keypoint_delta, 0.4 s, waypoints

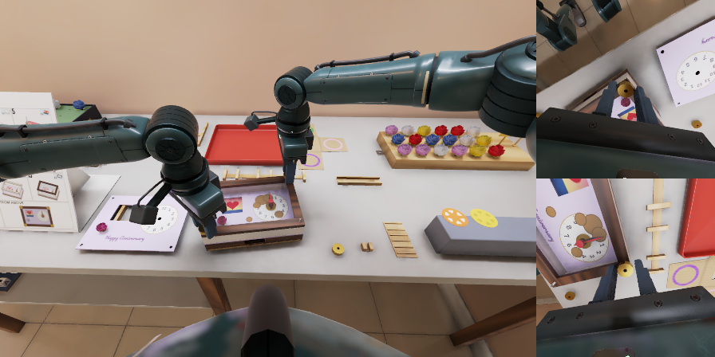R 49 378 412, 0 100 1, -9 -1 100, 30. L -124 378 258, 1 100 0, -74 1 67, 30. Base. Head 0 44. Camera 457, 0 69 72, 100 0 0

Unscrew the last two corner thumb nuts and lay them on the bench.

R499501500497500499503500499 L500501500502500502497500497 B500500500
